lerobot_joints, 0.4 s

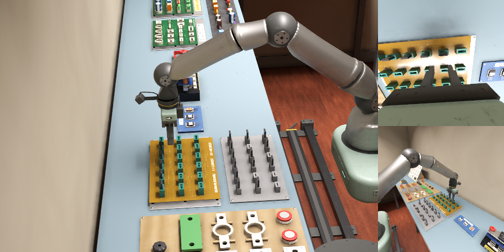R joints -3 46 -8 74 6 61 -6, 669 -23 886, 0 0 -100, 1 -100 0, 34. Torso joints 463. Base. Camera 632 1659 1984, -1 -85 -53, -100 4 -4
{"j1.pos": -2.8, "j2.pos": 45.6, "j3.pos": -8.1, "j4.pos": 74.0, "j5.pos": 6.3, "j6.pos": 61.0, "j7.pos": -6.4, "grip.pos": 31, "t1.pos": 462.8, "forward.pos": 0.0, "left.pos": 0.0, "turn_left.pos": 0.0}

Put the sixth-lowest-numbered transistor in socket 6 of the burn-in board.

{"j1.pos": -6.5, "j2.pos": 33.3, "j3.pos": -8.2, "j4.pos": 96.5, "j5.pos": 5.5, "j6.pos": 50.8, "j7.pos": -4.3, "grip.pos": 31, "t1.pos": 462.7, "forward.pos": 0.0, "left.pos": -0.1, "turn_left.pos": 0.0}
